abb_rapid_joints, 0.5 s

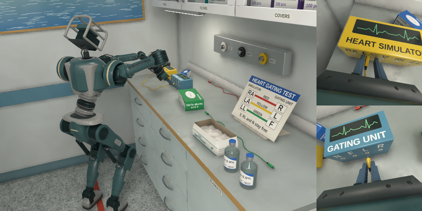R joints -21 114 13 130 -120 69 102, 427 -405 58, 49 -38 -78, -65 -76 -4, 11. L joints 87 -17 -81 25 -104 50 0, 690 -145 55, 54 -40 -74, -65 -75 -7, 27. Torso joints 319. Base. Camera -1329 -1348 722, 79 48 -39, 50 -87 -6
T_ROB_R: MoveAbsJ [-21.4,113.7,13.0,130.3,-120.2,69.1,101.9], vmax, fine, tool0;
T_ROB_R: g_MoveTo 10.6;
T_ROB_L: MoveAbsJ [87.2,-16.7,-81.2,24.8,-103.7,49.8,0.1], vmax, fine, tool0;
T_ROB_L: g_MoveTo 26.6;
Set_torso [319.4];
Set_base [0.0,0.0,0.0];

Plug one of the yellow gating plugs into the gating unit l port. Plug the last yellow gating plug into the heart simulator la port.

T_ROB_R: MoveAbsJ [-22.7,114.0,13.5,127.5,-119.7,67.4,100.2], vmax, fine, tool0;
T_ROB_R: g_MoveTo 0.0;
T_ROB_L: MoveAbsJ [87.1,-16.8,-81.4,24.7,-104.1,49.2,0.4], vmax, fine, tool0;
T_ROB_L: g_MoveTo 27.7;
Set_base [0.1,0.0,0.0];
